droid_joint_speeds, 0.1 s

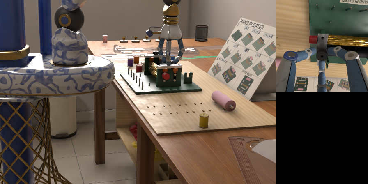R joints 12 21 21 119 -11 42 -62, 450 42 929, 0 0 -100, 22 98 0, 32, tips 0 -24 146, 21 12 146, -21 12 146. Torso joints 536. Base. Camera 296 -1752 1338, 2 96 -29, 100 -1 2

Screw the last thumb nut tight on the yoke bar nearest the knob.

[0.36, 0.09, 0.44, -0.01, -0.27, 0.04, -1.78, 0.77, 0.000, 0.000, 0.000, 0.000, 0.000, 0.000, 0.000, 0.000, 0.000, 0.000, 0.000, 0.000, 0.00]
